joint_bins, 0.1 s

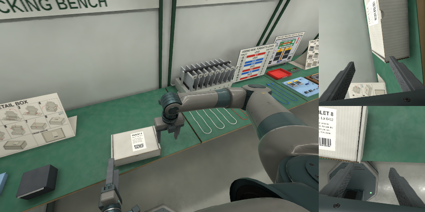R joints 63 45 -82 128 68 -93 87, 447 -186 164, 1 1 -100, -9 -100 -1, 80. L joints 17 35 -95 130 -62 -91 -4, 406 99 135, 97 -9 -24, -24 2 -97, 80. Torso joints 827. Base. Camera 129 -27 773, 65 -24 -72, -34 -94 0

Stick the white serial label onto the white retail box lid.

128 128 128 128 128 128 128 160 128 128 128 128 128 128 128 159 128 128 128 128
